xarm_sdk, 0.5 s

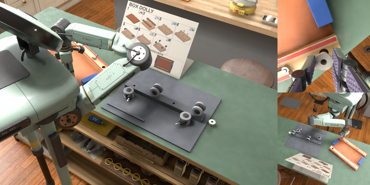R 387 246 979, 0 0 -100, -45 -89 0, 27. Base. Camera -90 -764 1894, 49 53 -69, 75 -66 2
arm.set_servo_cartesian([387.1, 245.5, 979.0, 179.7, 0.1, -26.9])
arm.set_gripper_position(191)
base.move(0.0, 0.0, 0.0)

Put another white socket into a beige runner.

arm.set_servo_cartesian([387.2, 245.3, 964.7, 179.8, 0.1, -26.9])
arm.set_gripper_position(101)
base.move(-0.2, 0.0, 0.0)
